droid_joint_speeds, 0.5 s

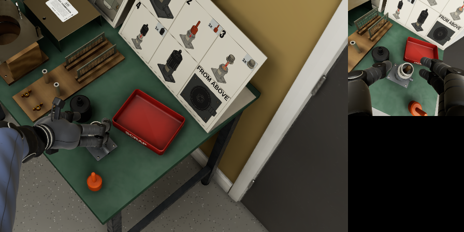R joints 128 6 -128 115 -35 -22 -124, 786 181 137, 62 34 -71, 66 -71 24, 64, tips 0 -44 177, 15 42 178, -15 43 178. Torso joints 561. Base. Camera 701 -387 1376, 22 38 -90, 94 -34 8

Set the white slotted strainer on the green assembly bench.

[-0.16, 0.04, 0.00, -0.01, 0.04, -0.25, -0.04, 0.58, 0.000, 0.000, 0.000, 0.000, 0.000, 0.000, 0.000, 0.000, 0.000, 0.000, 0.000, 0.000, 0.000]
